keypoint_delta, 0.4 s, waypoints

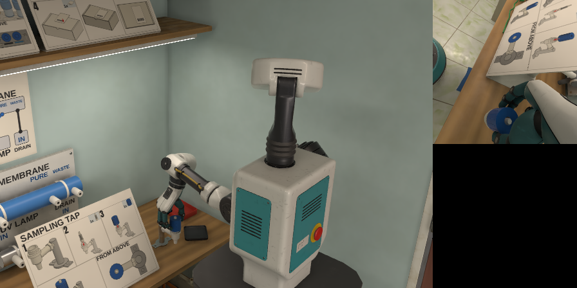R -119 996 1549, 23 96 16, -78 28 -56, 36, tips 14 22 124, 24 73 125, 6 73 125, -10 40 62, -21 40 55. Base. Camera 1902, 1 40 91, 100 -3 0

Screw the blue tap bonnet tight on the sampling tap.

R496500532499504392513496485t502517496i499490498m500491498r500500497l500500498 B500500500
